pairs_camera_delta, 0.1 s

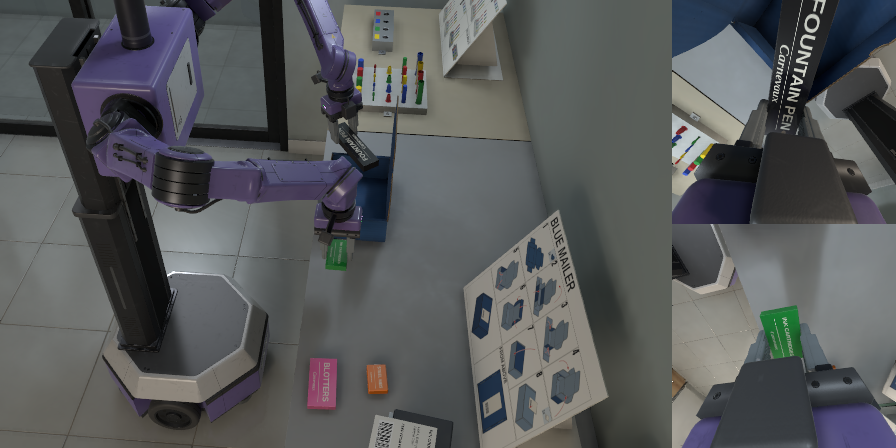R 3 61 1428, -1 70 71, 100 8 -6, 44. L 21 -236 1711, 7 68 73, -86 42 -30, 45. Base. Camera 1175, 2 -70 -71

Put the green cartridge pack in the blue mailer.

R: position x=+0 y=-1 z=+0 rotation rx=+0.0 ry=+0.0 rz=+0.0 grip=-10 | L: position x=+32 y=+50 z=-45 rotation rx=+0.8 ry=+19.4 rz=+15.3 grip=-8 | base forward=+0 left=+0 turn_left=+0.0
